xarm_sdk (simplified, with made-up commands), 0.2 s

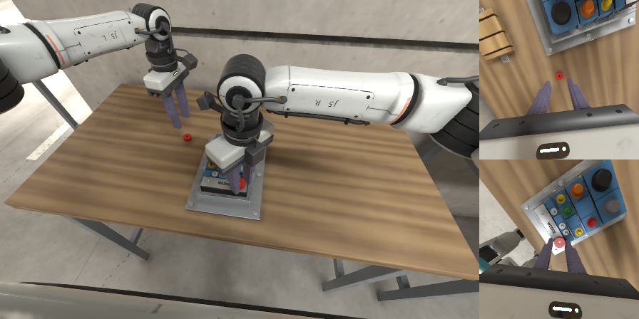R 392 27 87, 0 0 -100, 74 -68 0, 31. L 608 236 90, 0 -1 -100, -97 23 0, 43. Base. Head 5 52. Camera 145 7 491, 62 6 -78, 10 -100 0
right.set_servo_cartesian([392.1, 27.2, 87.3, 179.9, -0.2, 47.4])
right.set_gripper_position(204)
left.set_servo_cartesian([607.7, 235.8, 90.5, 179.9, -0.5, -103.2])
left.set_gripper_position(286)
base.move(0.0, 0.0, 0.0)
head.move(5.5, 51.5)

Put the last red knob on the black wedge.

right.set_servo_cartesian([394.2, 26.5, 87.3, 179.6, 0.2, 72.9])
right.set_gripper_position(125)
left.set_servo_cartesian([607.6, 235.6, 90.8, 179.9, -0.5, -103.2])
base.move(0.1, 0.2, 0.0)
